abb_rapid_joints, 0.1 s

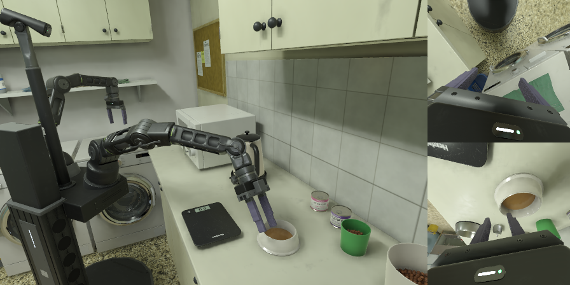R joints -74 -45 -141 44 -63 55 45, -29 -947 87, -36 -49 -80, 91 -39 -17, 44. L joints -30 27 -28 77 -8 80 5, 549 197 215, 0 0 -100, 0 100 0, 110. Torso joints 582. Camera -685 -1096 592, 85 41 -32, 41 -91 -6
T_ROB_R: MoveAbsJ [-74.2,-44.6,-140.5,44.4,-63.3,55.1,44.6], vmax, fine, tool0;
T_ROB_R: g_MoveTo 43.7;
T_ROB_L: MoveAbsJ [-29.6,26.5,-28.2,77.5,-7.9,80.3,5.3], vmax, fine, tool0;
T_ROB_L: g_MoveTo 110.0;
Set_torso [582.3];

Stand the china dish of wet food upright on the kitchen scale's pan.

T_ROB_R: MoveAbsJ [-72.3,-47.8,-134.8,44.7,-70.1,55.2,47.1], vmax, fine, tool0;
T_ROB_R: g_MoveTo 35.6;
